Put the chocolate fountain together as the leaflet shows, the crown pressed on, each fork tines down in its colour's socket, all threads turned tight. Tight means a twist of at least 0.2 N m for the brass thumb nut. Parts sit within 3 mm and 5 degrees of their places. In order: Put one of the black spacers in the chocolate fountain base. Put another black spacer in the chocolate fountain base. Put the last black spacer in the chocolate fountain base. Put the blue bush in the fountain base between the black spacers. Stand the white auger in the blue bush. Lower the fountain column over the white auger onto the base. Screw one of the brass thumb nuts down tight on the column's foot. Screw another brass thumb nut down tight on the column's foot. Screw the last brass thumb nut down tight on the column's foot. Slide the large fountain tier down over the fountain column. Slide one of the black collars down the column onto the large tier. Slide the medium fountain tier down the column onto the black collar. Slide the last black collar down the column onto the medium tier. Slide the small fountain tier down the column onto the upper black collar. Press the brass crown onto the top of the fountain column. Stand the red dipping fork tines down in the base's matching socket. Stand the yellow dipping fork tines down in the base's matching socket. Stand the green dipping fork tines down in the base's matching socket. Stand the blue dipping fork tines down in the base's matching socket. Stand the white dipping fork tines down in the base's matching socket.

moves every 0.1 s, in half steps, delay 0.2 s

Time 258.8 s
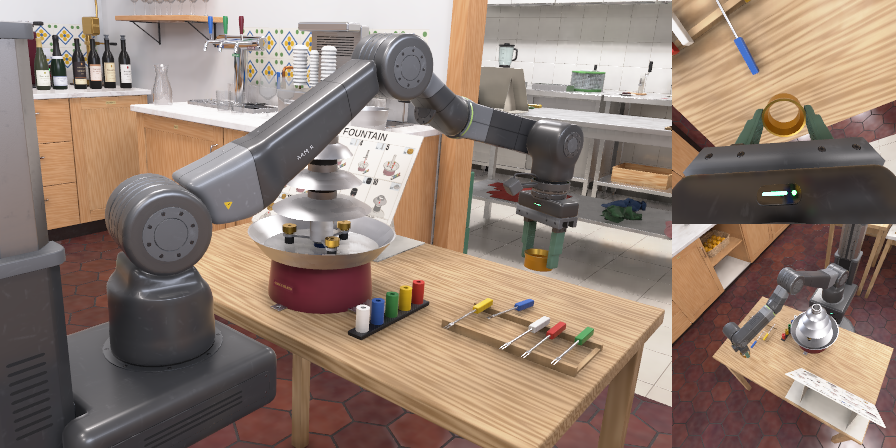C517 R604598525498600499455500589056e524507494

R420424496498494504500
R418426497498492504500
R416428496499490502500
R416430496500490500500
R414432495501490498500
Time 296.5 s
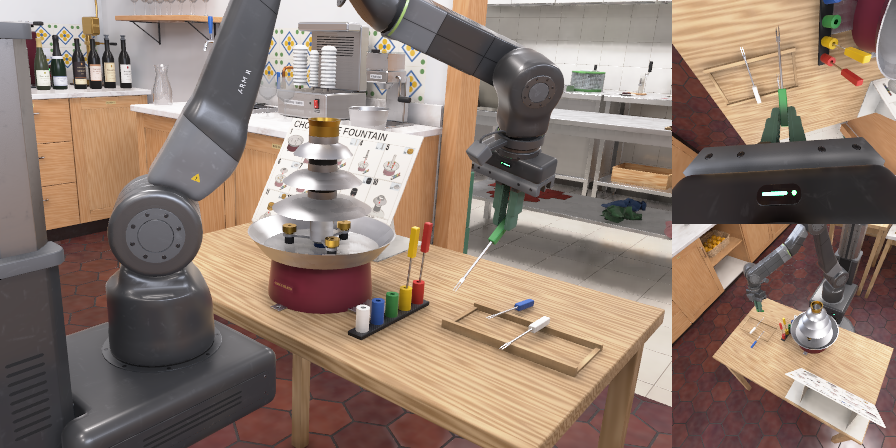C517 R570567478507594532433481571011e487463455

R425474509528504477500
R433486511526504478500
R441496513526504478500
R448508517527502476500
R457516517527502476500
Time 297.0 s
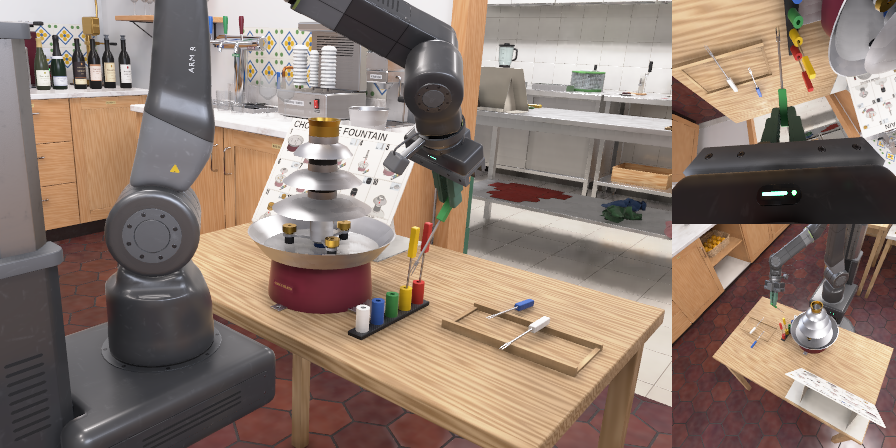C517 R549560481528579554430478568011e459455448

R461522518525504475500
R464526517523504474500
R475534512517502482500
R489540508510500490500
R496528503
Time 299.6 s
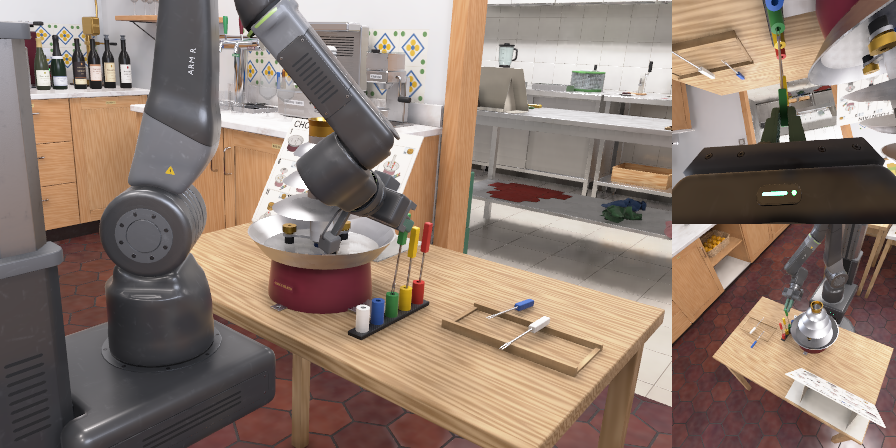C517 R534572487553551568426489566011e465456445

R494528506
R496522503
R498520499
R498516499502500501500
hold
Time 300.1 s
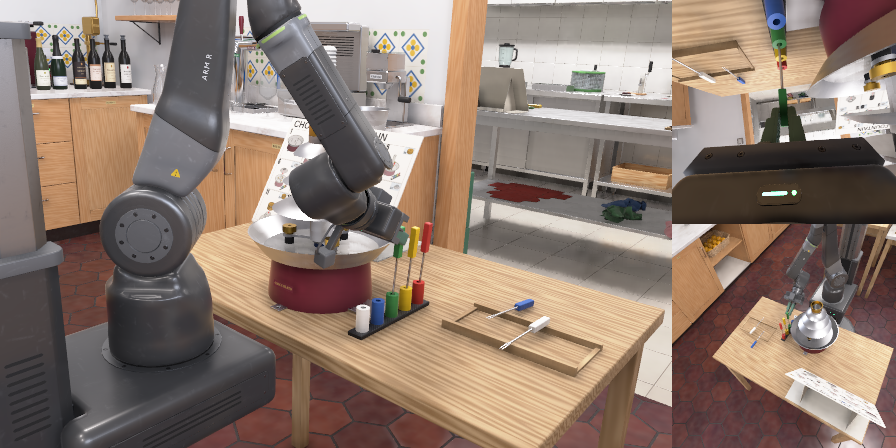C517 R533579489555551566426494567011e474458445

hold
hold
R499500502
R499500502500500500517
hold
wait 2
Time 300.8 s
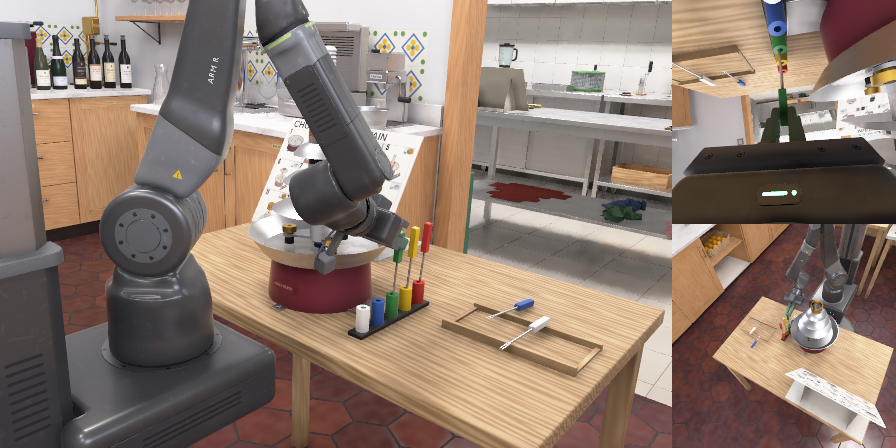C517 R533581489555551566426494567011e478459445

R496496498
R488476484
R481458472498498504500
R493462462489498512500
R517480457481498519500
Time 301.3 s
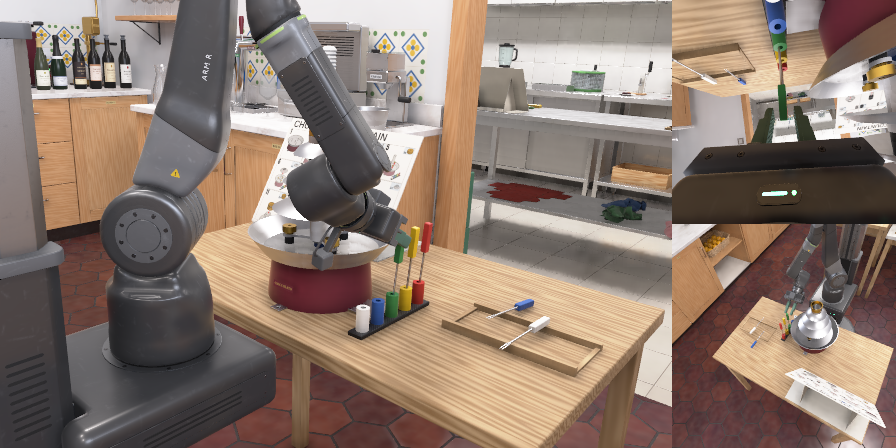C517 R531577486555551566426493567028e474458445

R536496458474498522500
R543506462473498524500
R547510468473498524500
R549512472472498526500
R552514480471498525500
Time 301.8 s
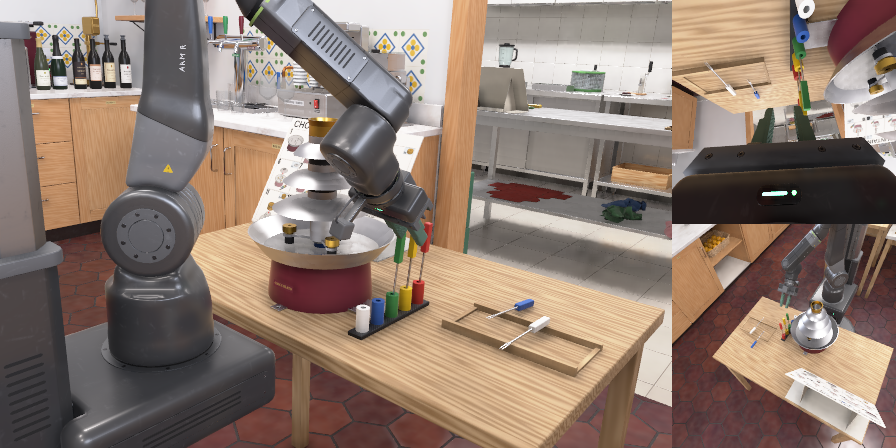C517 R538574475541572556425492566028e459455446

R553518490472498523500
R555522503472500523500
R560526512472502523500
R563528522473502522500
R564532532473502522500
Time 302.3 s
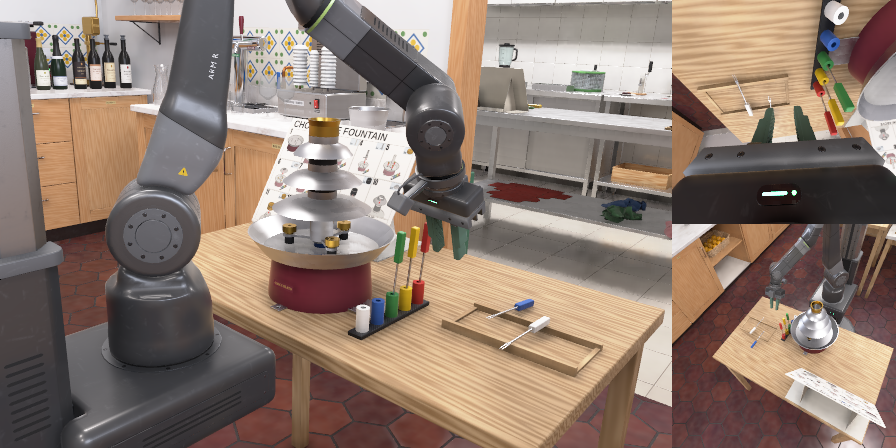C517 R552579472521591535426492567028e473458451

R569534541473502522500
R569536549473502522500
R567536549473502522500
R562534549473502522500
R559534550473502522500
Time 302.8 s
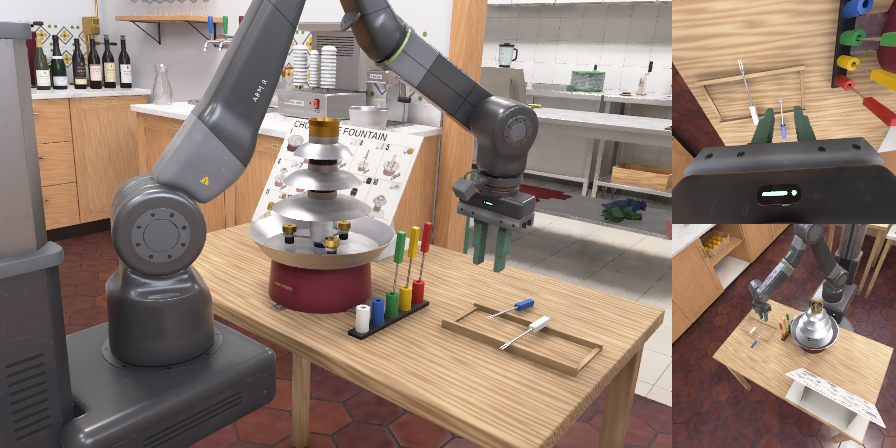C517 R571588483501600509429494570028e497469465

R555534550474500522500
R551534548474500522500
R548532546473500522500
R542532548473500522500
R539532546474498522500
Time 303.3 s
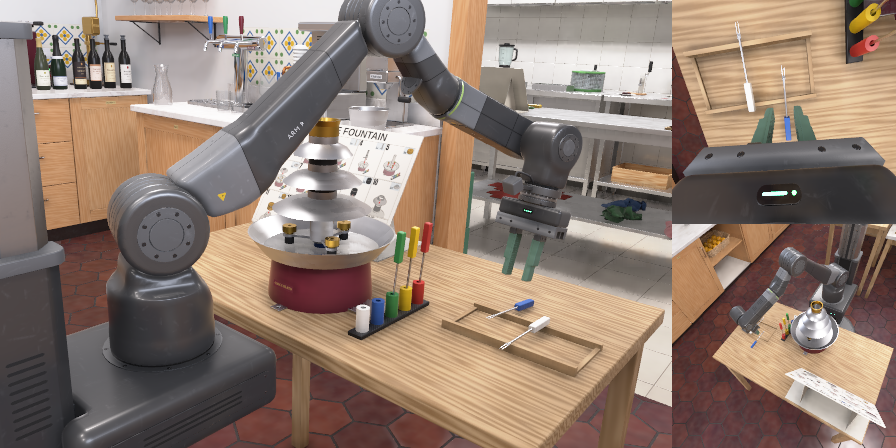C517 R587598496479596483431497572028e519493482

R529526538479498518500
R521520529483498514500
R509508516492500507500
hold
R498496499500500500500
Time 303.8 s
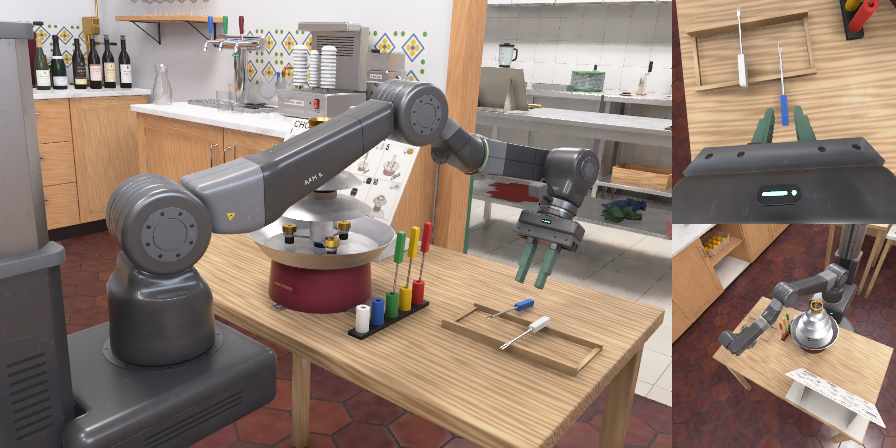C517 R596605507464586464430500571028e533527497

hold
hold
R496518498
R497538496
R497542496
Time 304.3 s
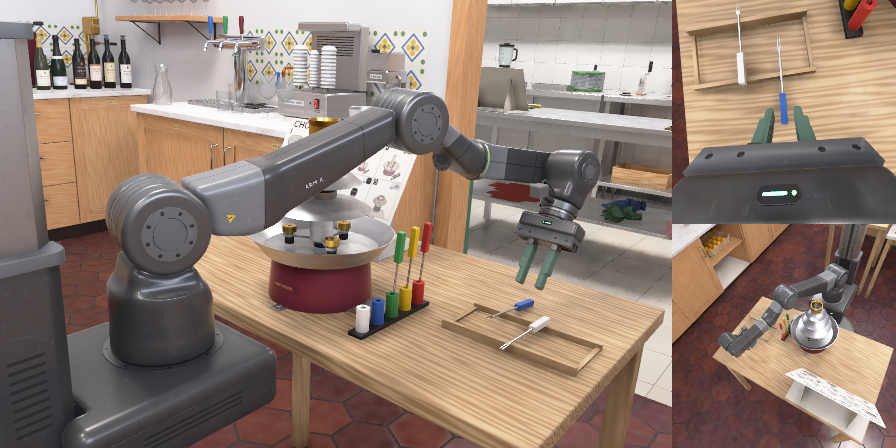C517 R596606507463586464430500571028e534531497

R498532499
R498516499
hold
hold
R497498501500500500472
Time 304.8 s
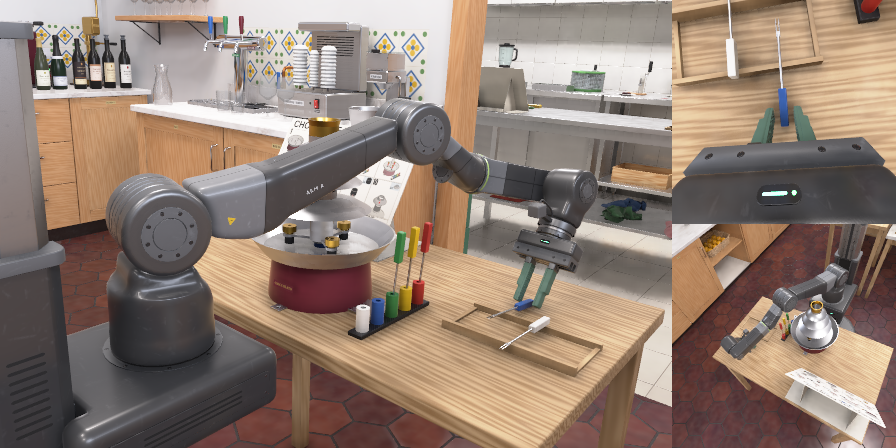C517 R596614506463586464430500572028e535535498

hold
hold
hold
hold
hold
hold
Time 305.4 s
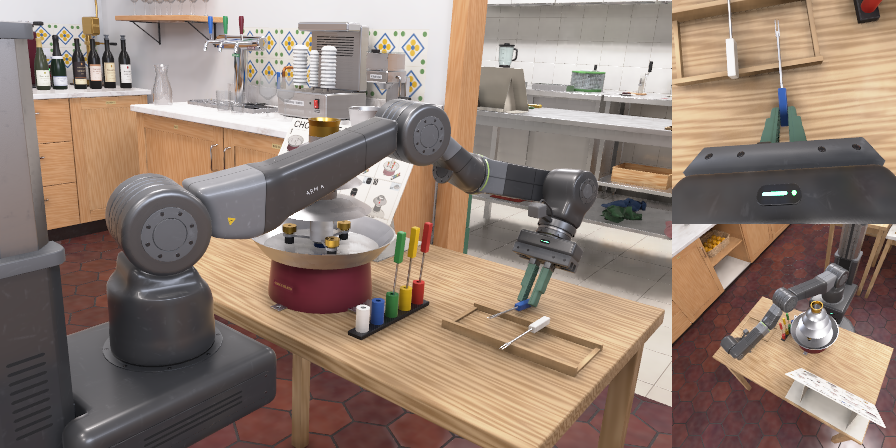C517 R596614506463586464430500572011e535535498

hold
R493466496505502496500
R488434493511504492500
R480414487520506488500
R474412481526510485500
R470408479529510479500
R467410478530510478500
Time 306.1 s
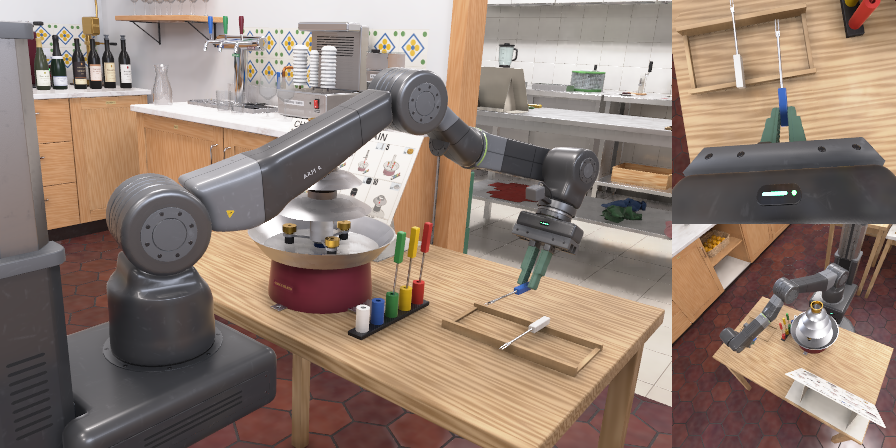C517 R594603505467590472432498573011e531519493

R460416476531510480500
R455422474531508480500
R450430471530506478500
R440436468530506478500
R430446465530506478500
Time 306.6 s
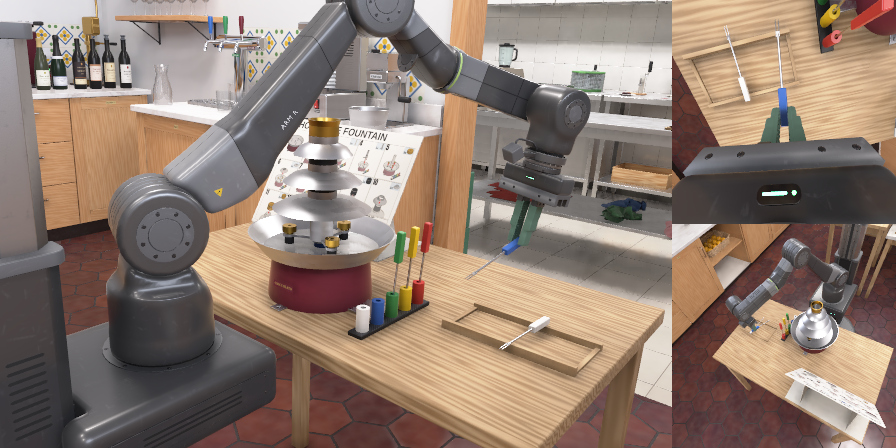C517 R584581499484599502437488577011e512484477

R425452462530504478500
R419456461528502477500
R415458459528502477500
R415460459528502477500
R417462460528502477500
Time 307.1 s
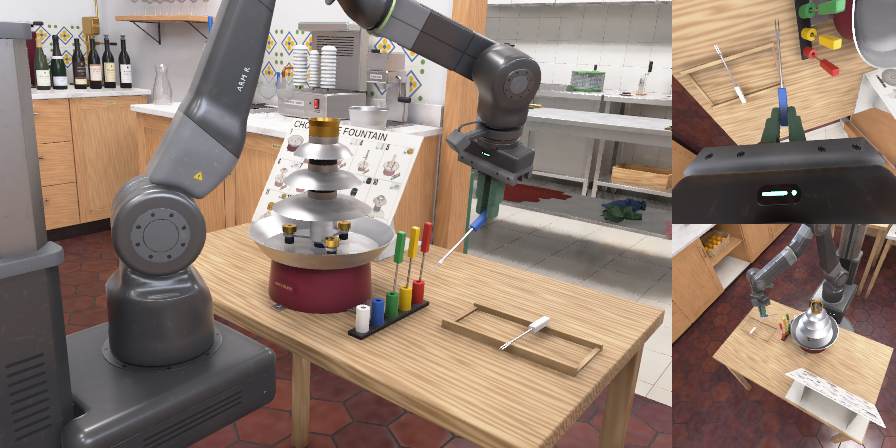C517 R566566489506595530437480575011e483462459

R423470465527502476500
R429478471528502474500
R438490480528502474500
R445502488528500474500
R454516498526500473500
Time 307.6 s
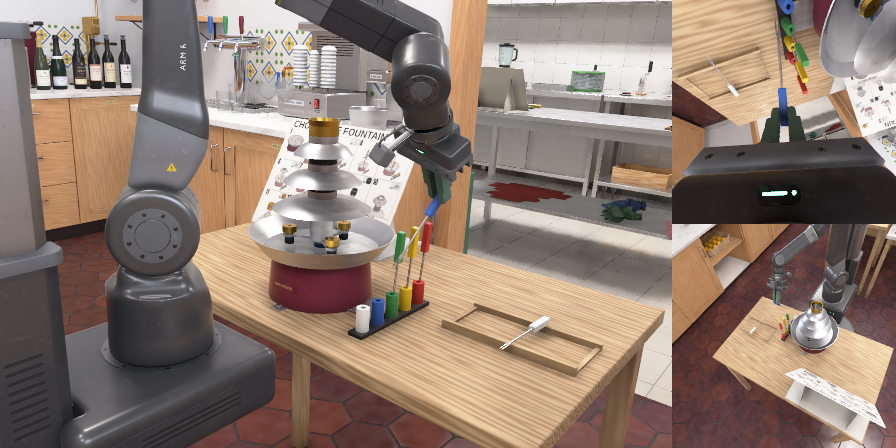C517 R545558479529579554434476571011e453454446

R461524501526502473500
R465530506524502472500
R470534509522502471500
R480538507517502477500
R489540503509500487500
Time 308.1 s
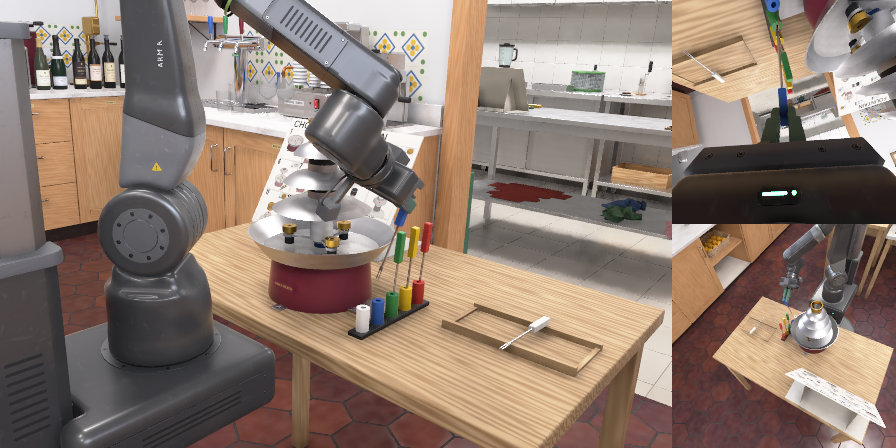C517 R532562477547554569429477566011e450454444

R495528502
hold
R497500501499500497500
hold
R499500502500500500500
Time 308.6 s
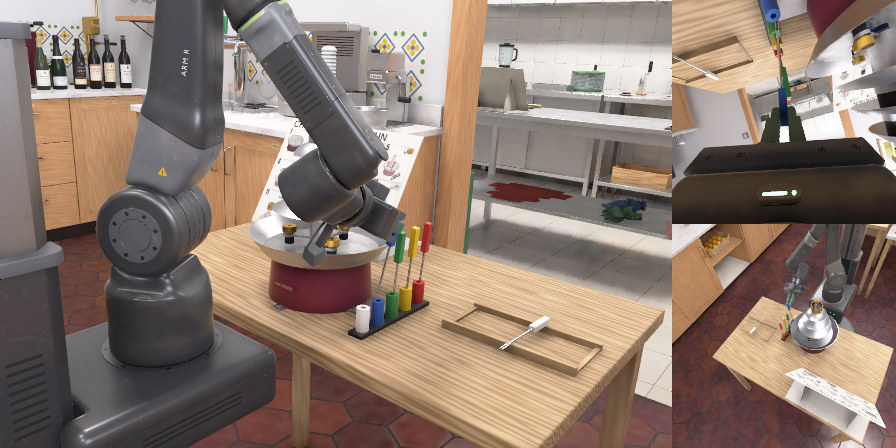C517 R529570478553543573427479565011e466456441

R499500502
R500504500
R503508499
R504506497499500502500
R504504497
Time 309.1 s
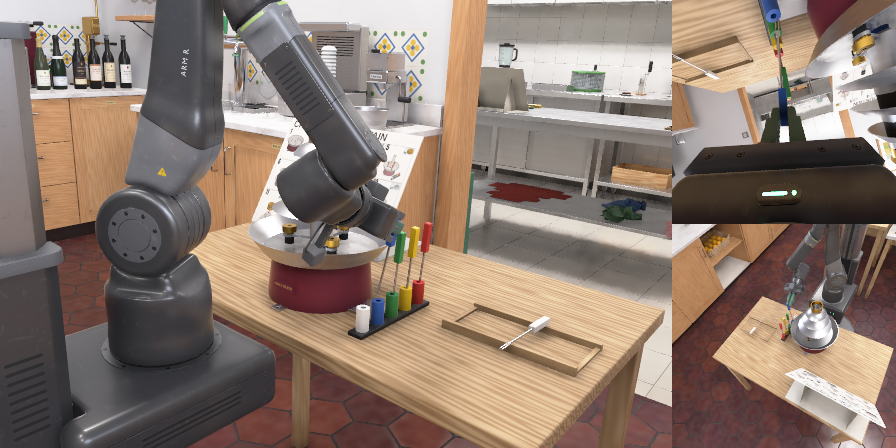C517 R529570478554542573427480565011e467456440

R504502497
R501502498499500497500
R492502507493500492500
R483502514489500487500
R487500511491500491500
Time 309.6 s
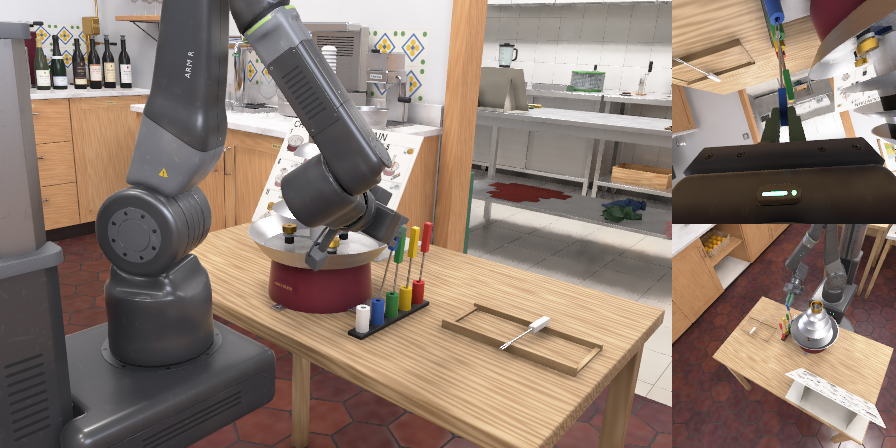C517 R530572478553543573427479565011e470457440

R495500504
hold
hold
hold
hold
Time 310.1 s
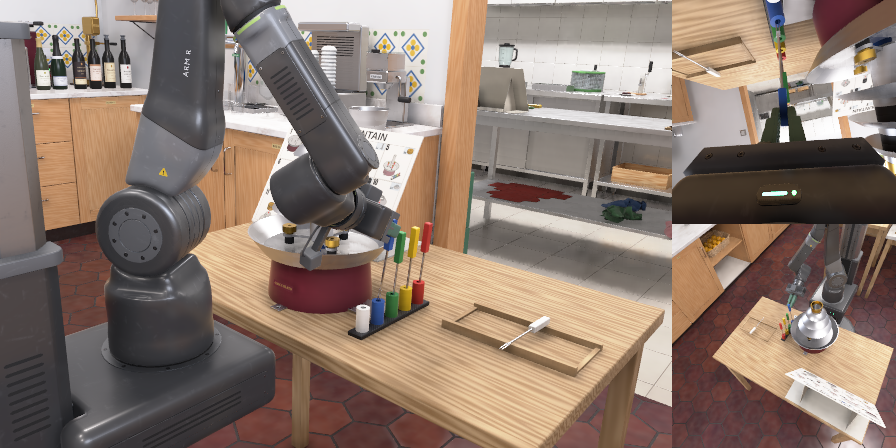C517 R528572479556543571426487566011e468456441

R499500502
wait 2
R493514508496500495500
R489528512491500491500
R491530509
R495526504
R499522502
R500520500
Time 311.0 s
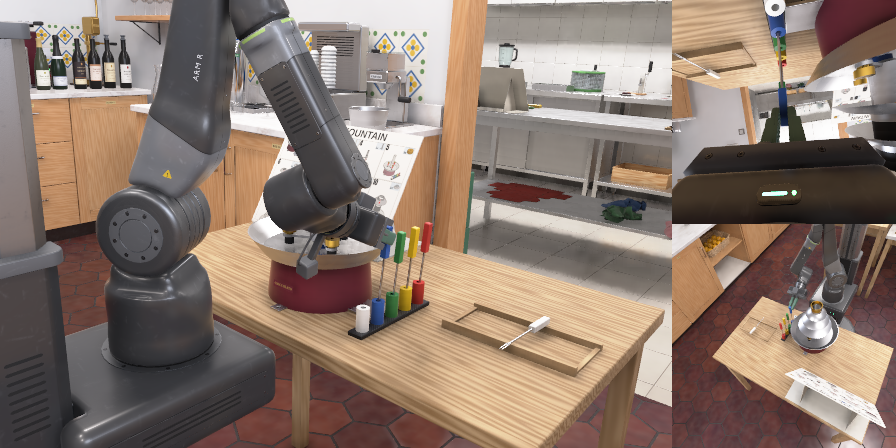C517 R527577481558544569426493567011e475458440

hold
hold
hold
R499500502500500500517
hold
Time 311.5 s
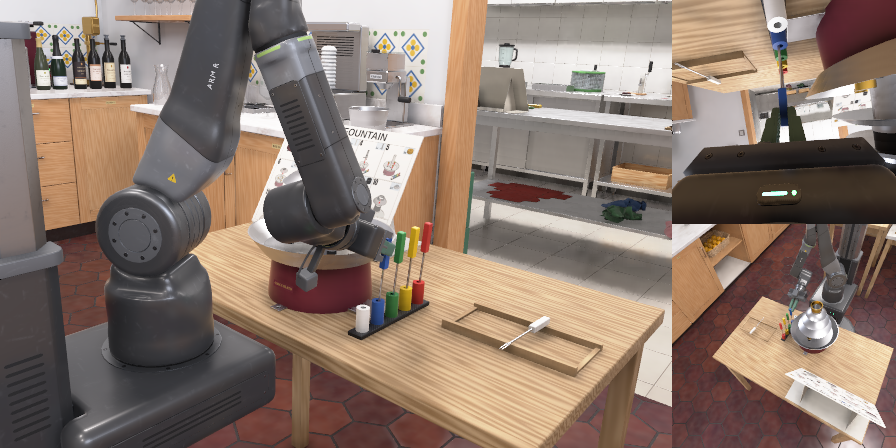C517 R527581481557544569426493566011e483461438

hold
hold
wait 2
R496496498
R486476483497500501500
R477456467495500504500
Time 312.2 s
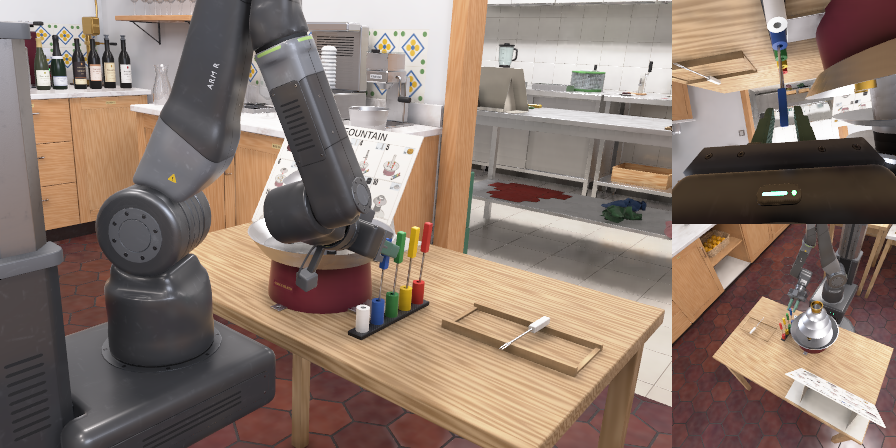C517 R527581481557544569426492566028e483461438

R482458461489498512500
R497474460480496521500
R508482459474496527500
R515484460471498528500
R522492464471498525500
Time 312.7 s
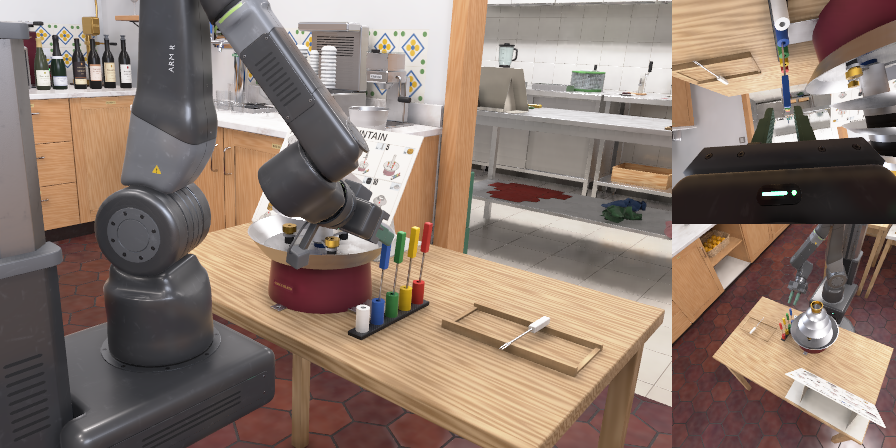C517 R523573473552554566425491566028e457454442

R530500470471500525500
R540510476471500525500
R548518483471500525500
R559528491471502525500
R567538498471502525500
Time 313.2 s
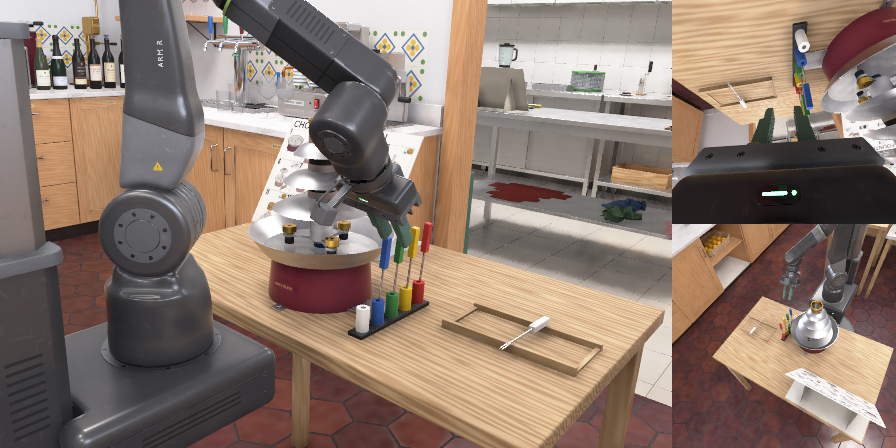C517 R530572464534580549426491567028e449454445

R574546501472504523500
R577548505472504523500
R577546509472502523500
R576546511472502523500
R574542515472502523500
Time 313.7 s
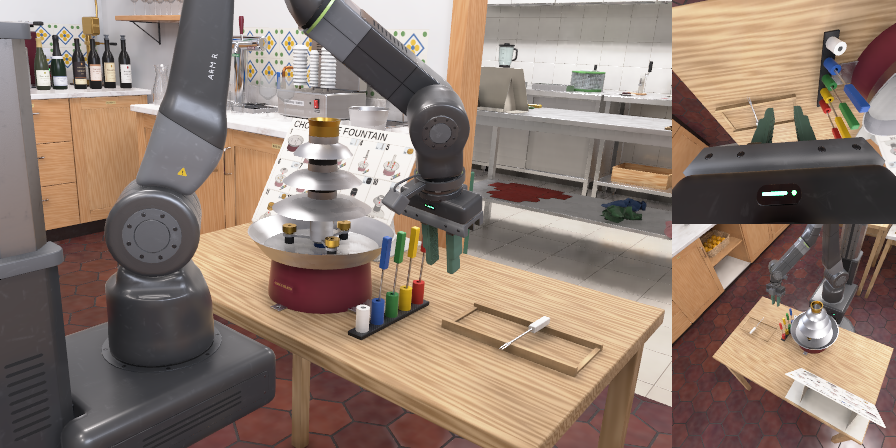C517 R549582463514596525430492570028e476459451

R574538519472500523500
R571536525472498523500
R569534528472498523500
R568530534472498523500
R566526538472498523500
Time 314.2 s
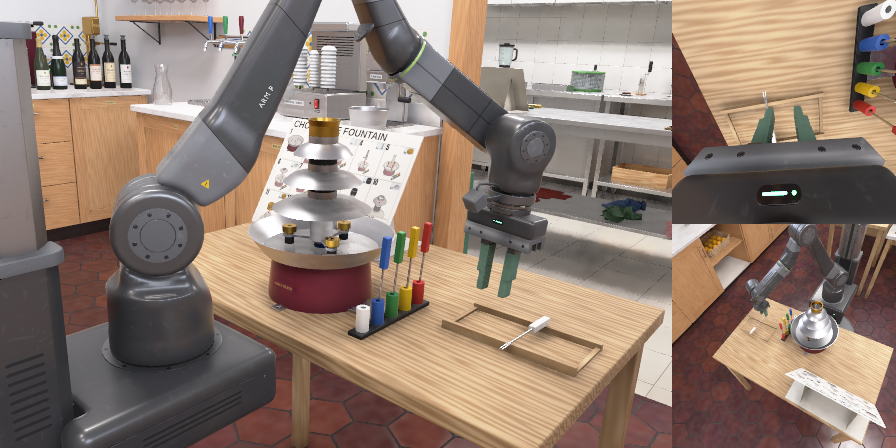C517 R570593468491600498431495572028e505474464

R565524540473496522500
R563520539473496522500
R555516537476496519500
R541514529483496516500
R522506514491498509500
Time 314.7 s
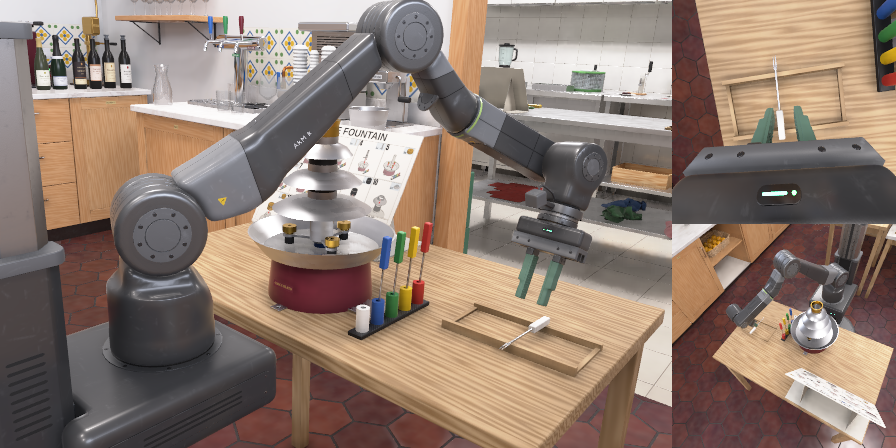C517 R588601478470591471430499571028e527502479

R505500503
hold
hold
R498520499
R497538496
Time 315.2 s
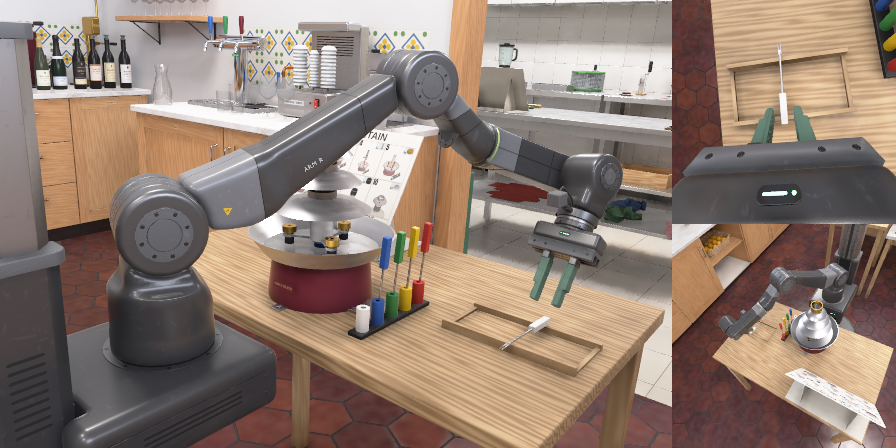C517 R594603482463586463429500570028e534515484

R496542495
R496532498
R496518500
hold
hold
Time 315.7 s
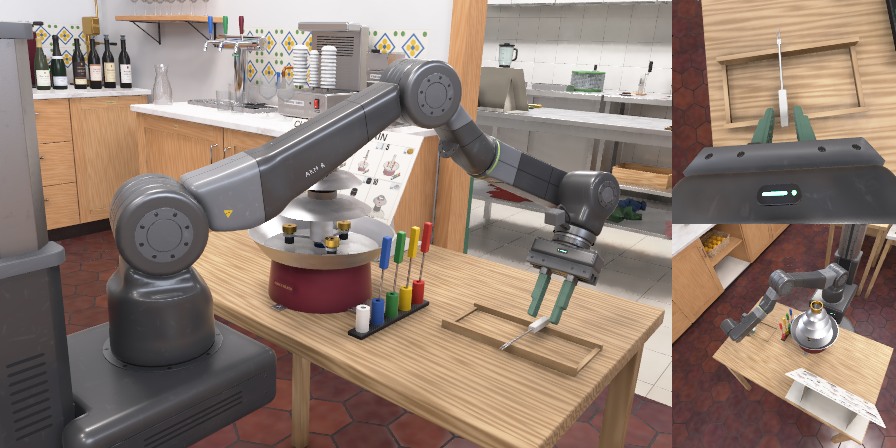C517 R594611481463586463429500570028e535519485

R498496499501500498472
hold
hold
hold
hold
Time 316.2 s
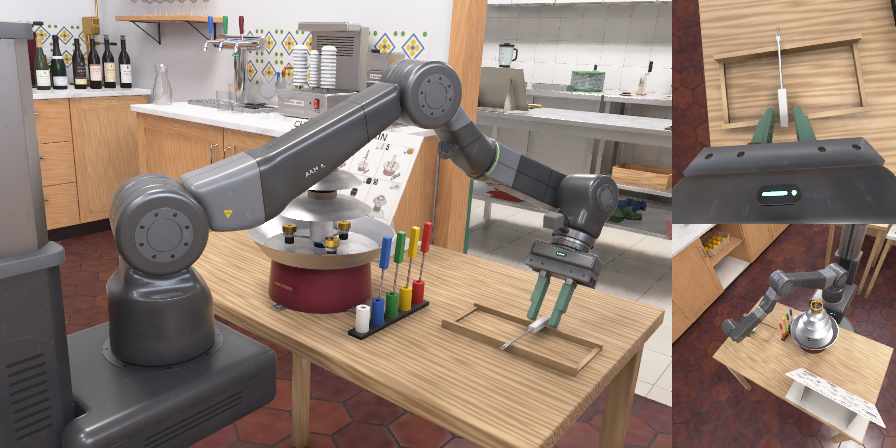C517 R594612481464586464429500570028e535519485

hold
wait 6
R492468498504502497500
R487438500508504493500
R479416498518508487500
R470412497525510484500
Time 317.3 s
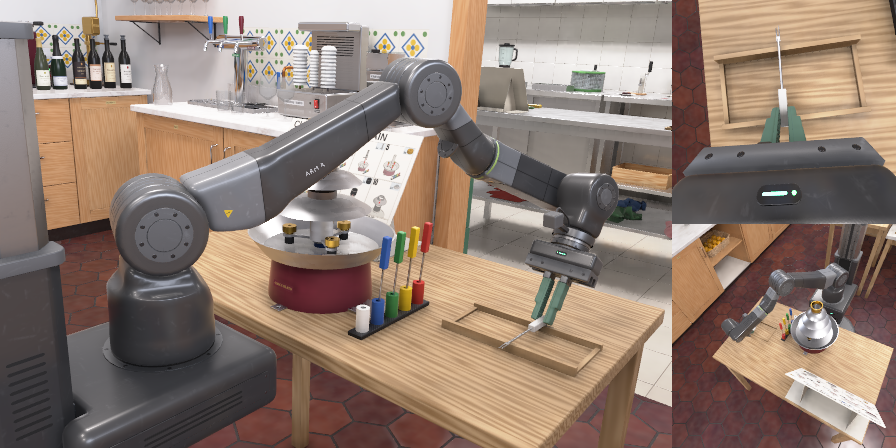C517 R594610481464586465429499571011e534516484

R465406497528510481500
R464408499528510481500
R460414494529510479500
R455422491529508479500
R445428488529508479500
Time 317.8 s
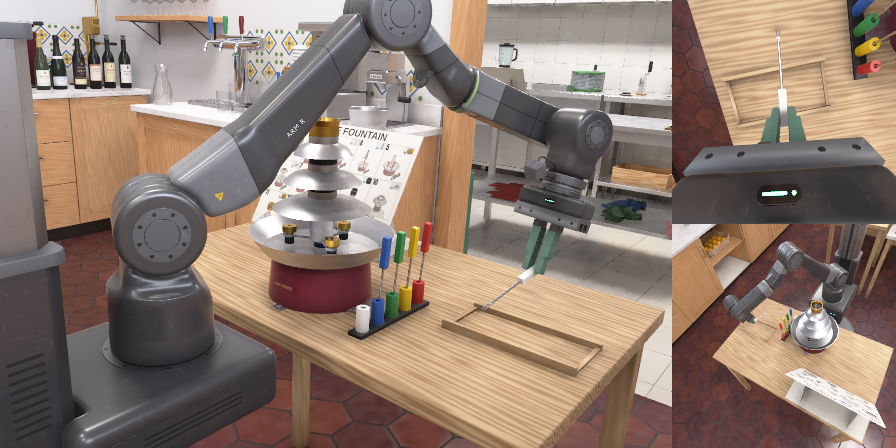C517 R586586480476596488435494576011e518488473

R439436487527506478500
R430444483527506478500
R423452479527506478500
R416458475528504477500
R412462473528502477500
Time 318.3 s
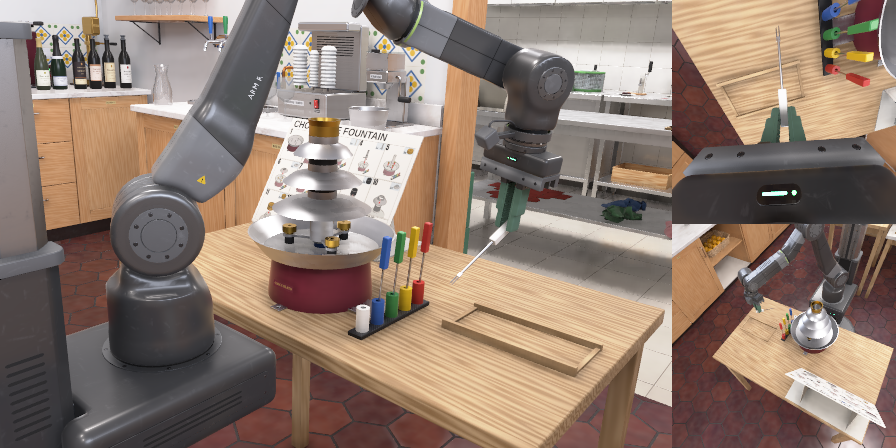C517 R571568477497599515438486577011e492466460

R410462474527502476500
R411464475526502478500
R417470478526502478500
R424480482527500476500
R431492490527500476500
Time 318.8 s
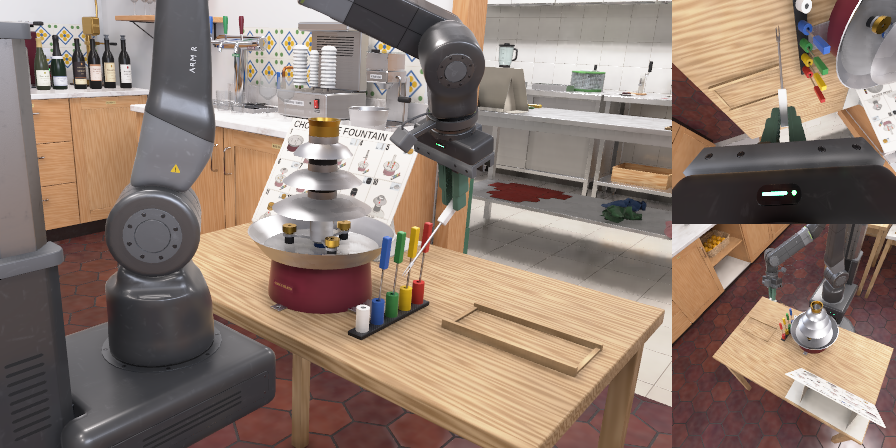C517 R548558470519589540436480575011e458455447

R437506498527500476500
R447520506525500475500
R458530511525498475500
R462538516525498475500
R466542516523498474500
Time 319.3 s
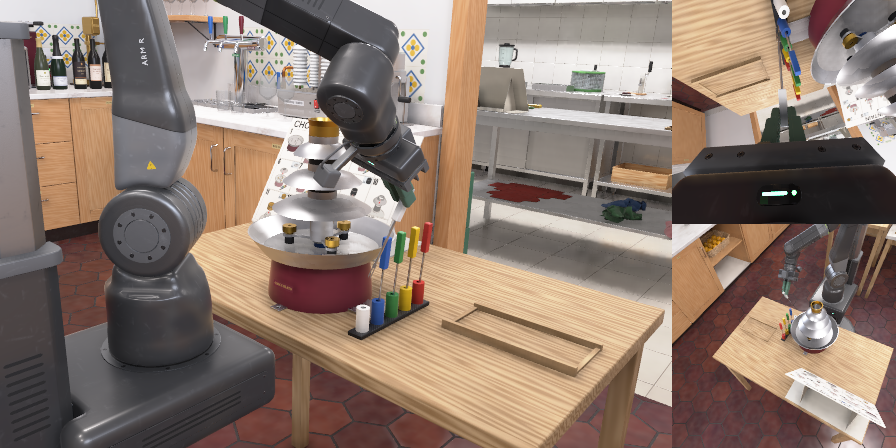C517 R530557468539570560432478570011e438454445

R477544513515498481500
R490544506508500489500
R496530503
hold
hold
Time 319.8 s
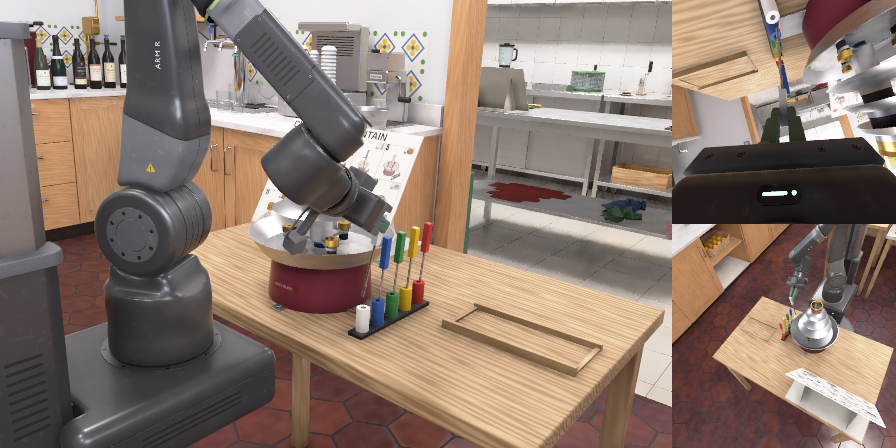C517 R523569471550550571427480566011e455454442

hold
R499500502
hold
R499502502
R502506501
R503508499
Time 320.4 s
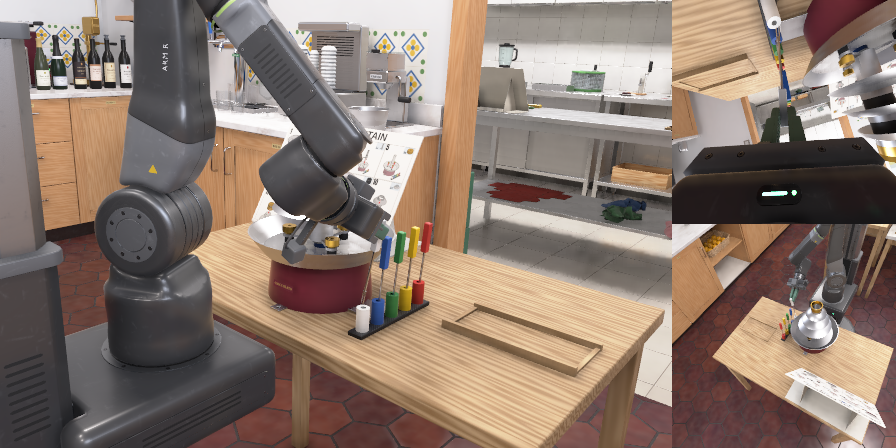C517 R522570471550550571427480566011e457454441

R504506497
R504504497498498499500
hold
R496502503496500495500
R487502511490502490500
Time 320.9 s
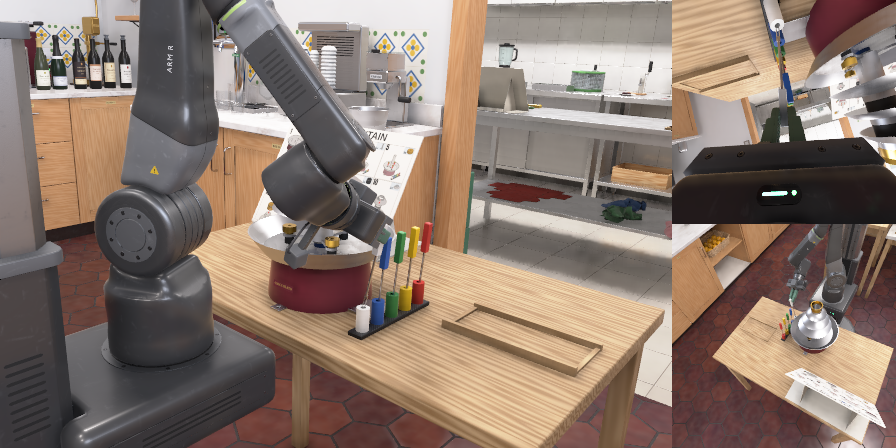C517 R523572470550550571427480565011e461455440

R486502513490502490500
R491500509494500494500
hold
R500500500
hold
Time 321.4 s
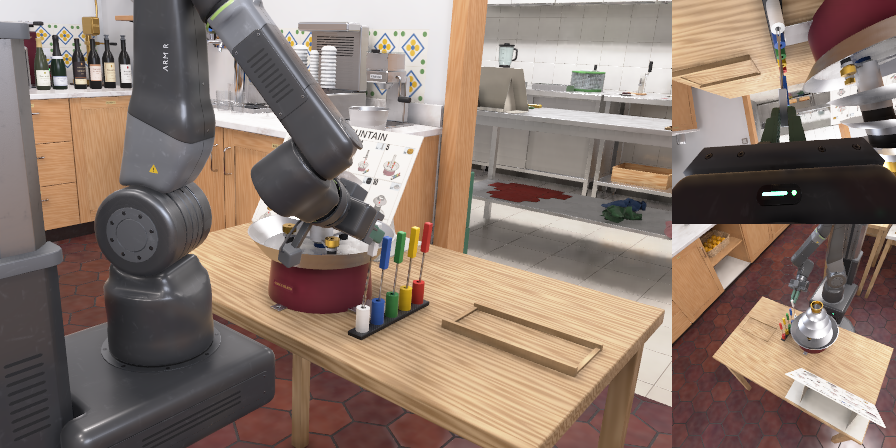C517 R521572472553551568426488567011e457454442

R495508504499500497500
R490522510495500493500
R490528510493500492500
R494526506
R496524503
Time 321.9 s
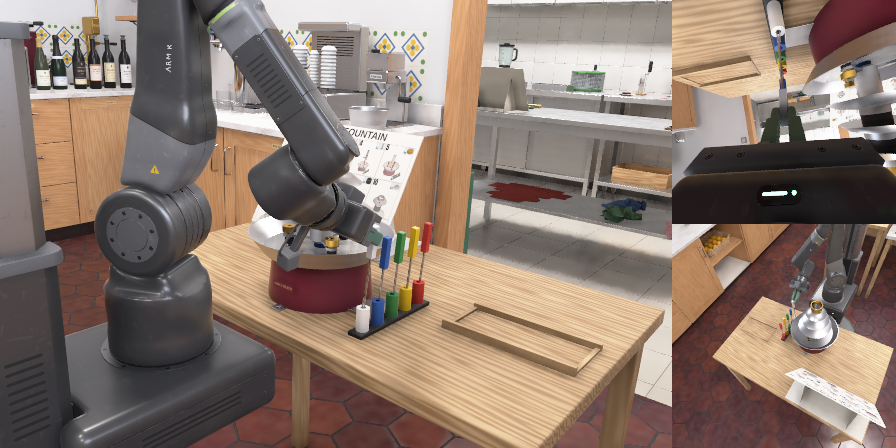C517 R520575473554551567426491567011e460455441

R500522500
R500516500
hold
hold
hold
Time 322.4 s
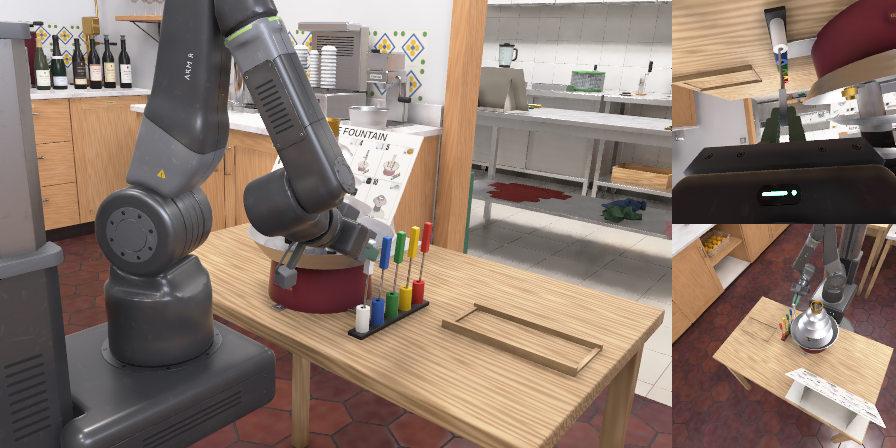C517 R520581474555551566426493567011e472458437

hold
R499500502
R501502503
hold
hold
R499500502
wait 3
R500500500500500500517
hold
hold
R499500502
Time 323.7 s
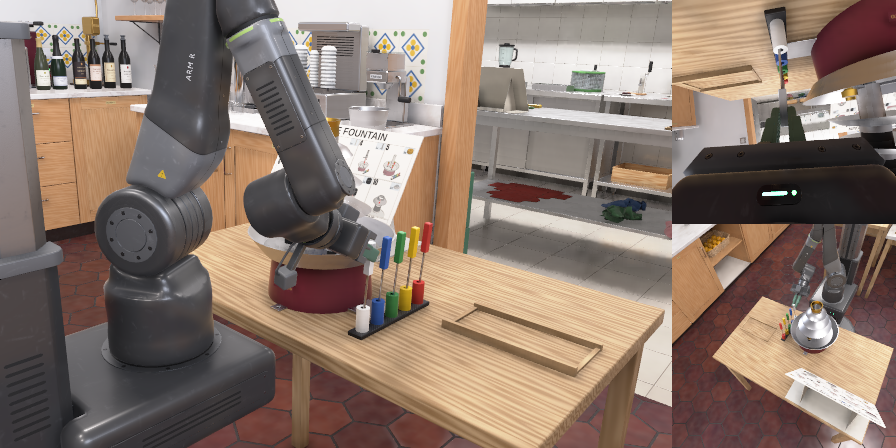C517 R520581474555551566426494567011e472458437

R495492497
R485470485499500502500
R478450477496502503532
R482442479488506505500
R489440483482510508500
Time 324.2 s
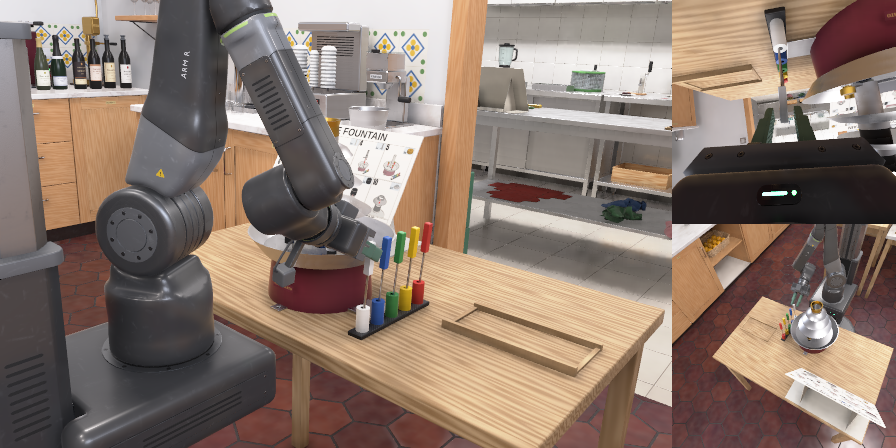C517 R519578472555551566426493567028e465456439

R496444491480512507500
R503450499483514507500
R508466502489510503500
hold
hold
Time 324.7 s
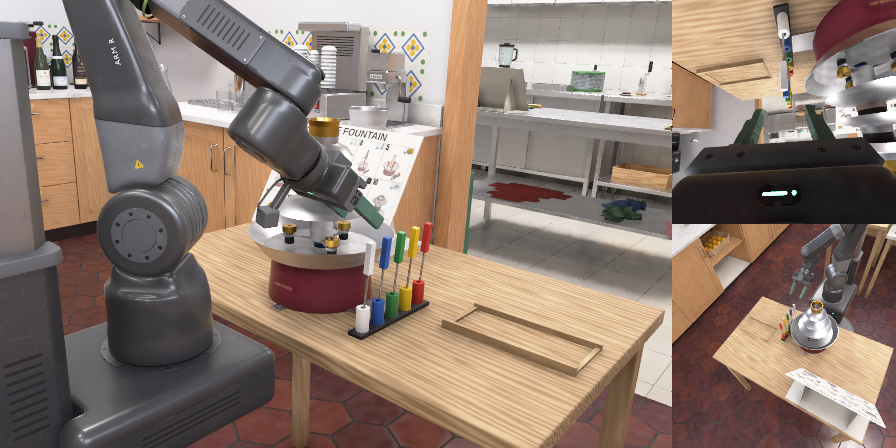C517 R516563468556563553432499573060e420456445

hold
hold
hold
hold
hold
